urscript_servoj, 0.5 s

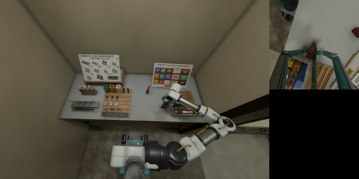R joints 71 68 -81 124 79 -86 62, 471 -312 106, 0 0 -100, 99 -10 0, 14, tips 0 -27 200, 5 4 200, -6 4 200. Torso joints 412. Base. Camera 53 -8 1100, 50 2 -87, 3 -100 -1
servoj([1.2415, 1.1870, -1.4136, 2.1687, 1.3735, -1.5094, 1.0819])
rq_move(234)
set_thumb([0.000, -0.027, 0.200])
set_index([0.005, 0.004, 0.200])
set_middle([-0.006, 0.004, 0.200])
set_torso([0.412])
set_base([0.000, 0.000, 0.0000])

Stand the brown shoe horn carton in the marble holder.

servoj([1.2896, 1.1976, -1.3743, 2.1865, 1.4371, -1.5683, 1.0828])
rq_move(254)
set_thumb([0.000, -0.014, 0.197])
set_index([-0.002, -0.006, 0.196])
set_middle([0.002, -0.006, 0.196])
set_base([0.000, 0.000, -0.0001])
